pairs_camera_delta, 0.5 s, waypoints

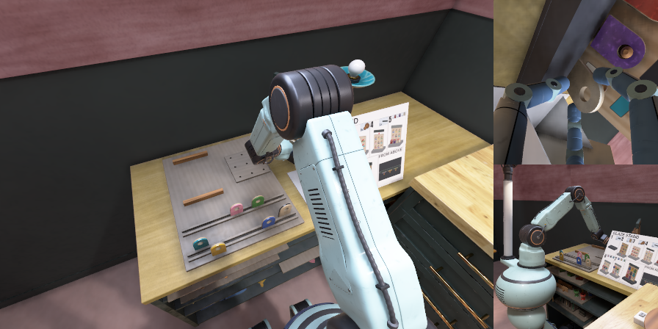R 185 -72 883, 58 -11 81, 36 -86 -37, 38, tips 0 -17 147, 29 14 149, -29 14 150. Base. Camera 697, 0 -66 -75

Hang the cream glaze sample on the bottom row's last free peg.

position x=+9 y=-7 z=+4 rotation rx=+0.2 ry=-0.1 rz=-0.2 grip=-14 thumb thumb_x=+0 thumb_y=+0 thumb_z=+0 index index_x=-7 index_y=-1 index_z=-1 middle middle_x=+7 middle_y=-2 middle_z=-2 | base forward=+0 left=+0 turn_left=+0.0
